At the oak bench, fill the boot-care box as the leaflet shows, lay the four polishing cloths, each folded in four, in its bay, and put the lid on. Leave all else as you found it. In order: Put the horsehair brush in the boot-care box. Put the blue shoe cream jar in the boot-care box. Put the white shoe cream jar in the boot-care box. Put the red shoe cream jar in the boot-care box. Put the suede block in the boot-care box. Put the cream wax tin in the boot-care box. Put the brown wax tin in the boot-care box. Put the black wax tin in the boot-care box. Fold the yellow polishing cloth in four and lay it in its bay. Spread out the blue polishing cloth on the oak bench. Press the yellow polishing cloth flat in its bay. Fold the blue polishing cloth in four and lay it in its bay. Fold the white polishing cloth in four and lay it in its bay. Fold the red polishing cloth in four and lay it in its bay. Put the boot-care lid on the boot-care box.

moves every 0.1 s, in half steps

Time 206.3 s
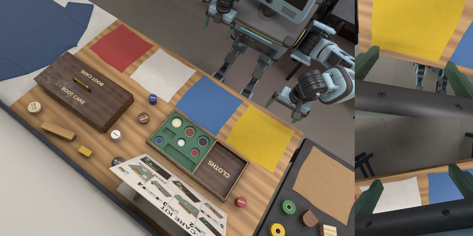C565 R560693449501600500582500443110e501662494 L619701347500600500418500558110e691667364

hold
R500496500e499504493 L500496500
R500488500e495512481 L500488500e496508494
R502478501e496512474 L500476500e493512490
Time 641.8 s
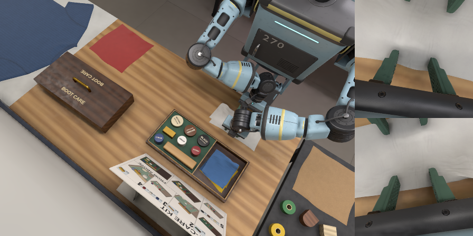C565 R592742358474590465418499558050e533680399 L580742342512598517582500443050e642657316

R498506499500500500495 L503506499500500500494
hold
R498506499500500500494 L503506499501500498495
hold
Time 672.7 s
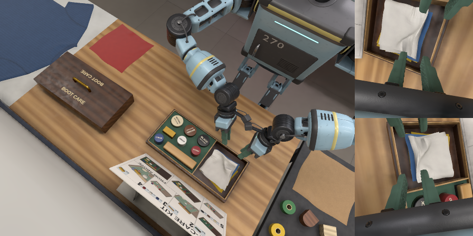C565 R564717320515583446445462426024e513660413 L578717308461591483554537575024e669635306

R484500547514504504508 L507500534505500489508e482484505
R475498568520508504500 L509498550506500485500e477486507
R470500583525510507505 L511498559507498484504e474486508
R469498585525510509500 L510496561507498484500
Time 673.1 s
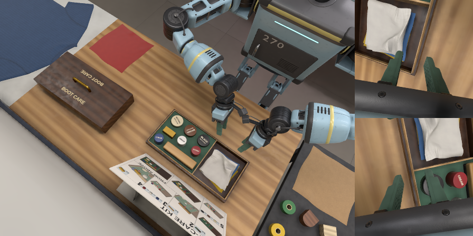C565 R560716332510589456443469424037e509656419 L580717316469594486557530577036e665632308

R470504589527508508503 L511502566508498482503
R468502589525506507500 L505502568507498484500
R469506587522504505500e479482543 L498504569508500486500
R469510585518504504500e478486549 L490510572507500488500
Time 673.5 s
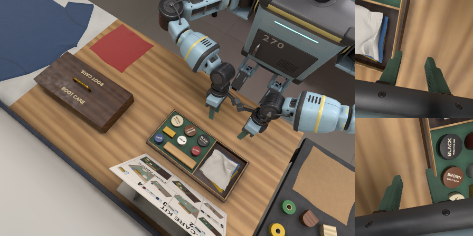C565 R554717351503596473440480423040e504652428 L582717330481598491559518579039e657631310

R468512584516502503500e478492556 L483514573505500489503
R468514584515500500500 L481516574504500491500
R466514583515500500504 L480514572506500492500e441506529
R467514581516500503500 L480512572506500492500
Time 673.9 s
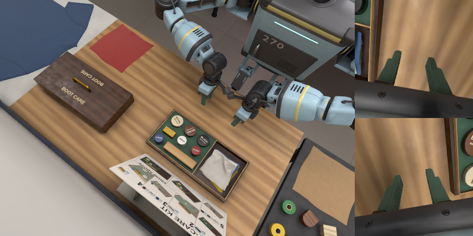C565 R547720370502599484439489421040e500651441 L579720347489599495560510579042e644633316

R469514580514500502503 L480514572504500491503
R468516584514500502500 L481516574505500489500
R469512580514500502500 L480514570506500492500
R476510566513500501500 L483512558505500493500
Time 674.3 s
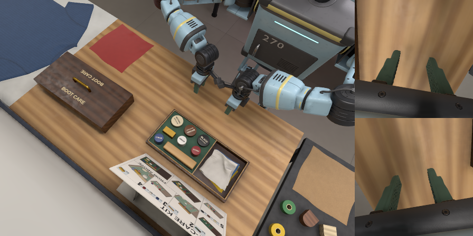C565 R539723390501600496439497421045e498651456 L574724365497600499560502580045e632637323

R483508545508500501500 L491508542502500495500
R490504522 L496504520
R497502507502500501500
R500500500
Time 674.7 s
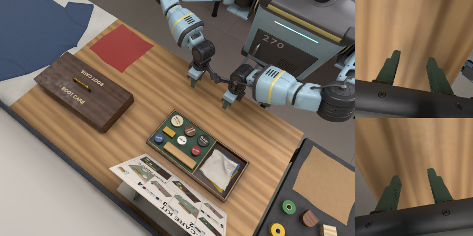C565 R536724397500600500439500421045e498652461 L573725370500600500560500580045e628638326

hold
hold
hold
hold
B500498500
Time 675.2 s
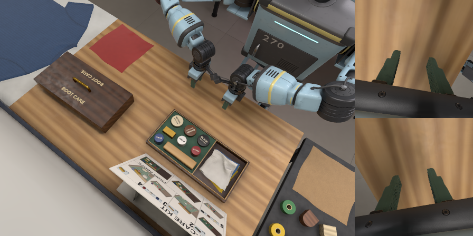C565 R536724397500600500439500421045e498652461 L573725370500600500560500580045e628638326

B500495500
B500493500
B500490500
B500488500
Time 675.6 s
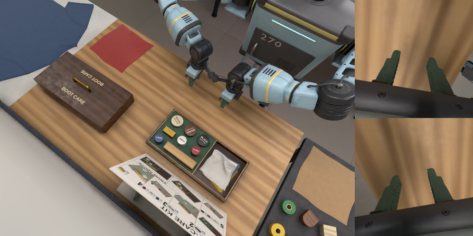C565 R534724398500600500439500421045e495652463 L570725372500600500560500580045e626638328

B500485500
B500483500
B500481500
B500479500
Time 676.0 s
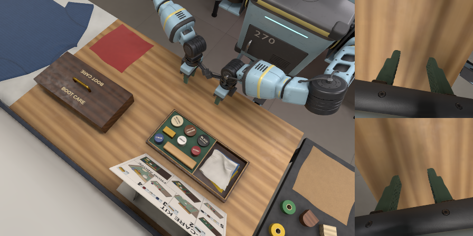C565 R527724403500600500439500421045e489652467 L563725377500600500560500580045e620638332

B500476500
B500474500
B501473500
B501471500
